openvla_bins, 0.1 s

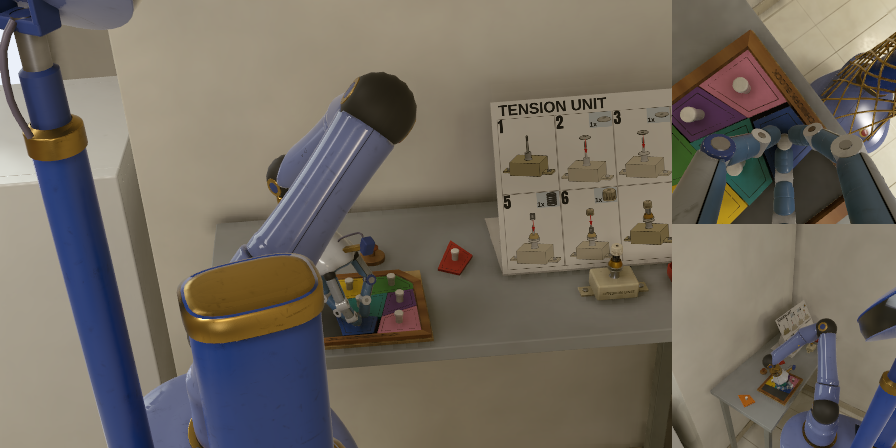R 32 147 1592, 42 87 25, -84 47 -25, 10, tips 0 -12 146, 11 7 146, -12 7 146. Camera 994, -7 -85 -52

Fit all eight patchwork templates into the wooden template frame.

130 128 128 128 129 128 0 128 128 128 128 128 128 128 128 128
